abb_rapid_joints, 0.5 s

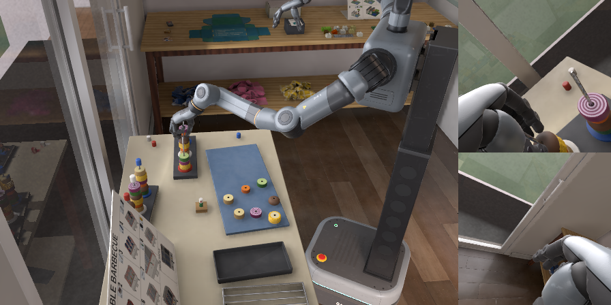R joints 50 92 -32 109 -98 71 -146, 542 -271 393, 0 0 -100, 100 0 0, 96, tips 17 -13 122, 29 106 123, 6 107 125, -18 107 121. L joints 40 33 -30 64 18 -65 52, 732 337 123, 0 0 -100, -89 -45 0, 15, tips 17 -32 123, 25 -63 124, 6 -64 126, -13 -40 67. Torso joints 734. Base. Camera -119 1554 1121, 38 -71 -60, -89 -46 -1
T_ROB_R: MoveAbsJ [50.1,91.9,-31.7,109.1,-98.1,71.4,-145.7], vmax, fine, tool0;
T_ROB_R: g_MoveTo 96.0;
T_ROB_R: Set_thumb [16.8,-12.7,121.9];
T_ROB_R: Set_index [29.1,106.0,123.5];
T_ROB_R: Set_middle [5.6,107.0,124.6];
T_ROB_R: Set_ring [-18.0,106.8,121.1];
T_ROB_L: MoveAbsJ [39.9,33.2,-29.7,64.4,18.1,-64.7,52.3], vmax, fine, tool0;
T_ROB_L: g_MoveTo 14.9;
T_ROB_L: Set_thumb [16.6,-31.9,123.2];
T_ROB_L: Set_index [24.9,-62.7,124.3];
T_ROB_L: Set_middle [5.6,-63.9,125.5];
T_ROB_L: Set_ring [-13.1,-40.2,67.1];
Set_torso [733.9];
Set_base [0.0,0.0,0.0];

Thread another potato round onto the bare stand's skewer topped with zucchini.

T_ROB_R: MoveAbsJ [50.1,91.7,-31.8,109.2,-98.4,71.5,-145.5], vmax, fine, tool0;
T_ROB_L: MoveAbsJ [39.3,40.6,-23.9,77.7,24.3,-75.3,47.2], vmax, fine, tool0;
T_ROB_L: g_MoveTo 41.7;
T_ROB_L: Set_thumb [16.5,-17.3,123.3];
T_ROB_L: Set_index [26.0,-75.5,124.4];
T_ROB_L: Set_middle [5.6,-75.7,124.6];
T_ROB_L: Set_ring [-13.1,-40.2,67.4];
Set_torso [735.6];
